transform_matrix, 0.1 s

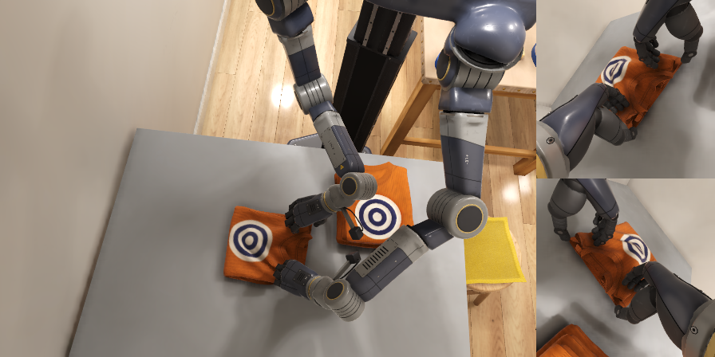R 398 53 811, 0 0 -100, 66 -75 0, 43, tips 14 18 124, 21 76 125, 4 76 125, -13 77 122, -27 79 109. L 537 97 813, 0 0 -100, 11 99 0, 44, tips 15 -17 124, 21 -76 125, 4 -76 125, -12 -77 122, -28 -79 109. Base. Camera 710 122 1890, -33 -20 -92, -49 87 -1
right matrix: 0.749 0.662 0.001 0.398 0.662 -0.749 -0.001 0.053 0.000 0.002 -1.000 0.811; gripper: 0.043; thumb: 0.014 0.018 0.124; index: 0.021 0.076 0.125; middle: 0.004 0.076 0.125; ring: -0.013 0.077 0.122; little: -0.027 0.079 0.109
left matrix: -0.994 0.106 0.004 0.537 0.106 0.994 -0.004 0.097 -0.005 -0.004 -1.000 0.813; gripper: 0.044; thumb: 0.015 -0.017 0.124; index: 0.021 -0.076 0.125; middle: 0.004 -0.076 0.125; ring: -0.012 -0.077 0.122; little: -0.028 -0.079 0.109
base: 0.000 0.000 0.000

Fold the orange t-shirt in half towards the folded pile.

right matrix: 0.746 0.665 0.001 0.398 0.665 -0.746 -0.001 0.053 0.000 0.002 -1.000 0.809; thumb: 0.015 0.018 0.124
left matrix: -0.994 0.106 0.005 0.538 0.106 0.994 -0.003 0.097 -0.005 -0.003 -1.000 0.810; index: 0.022 -0.076 0.125
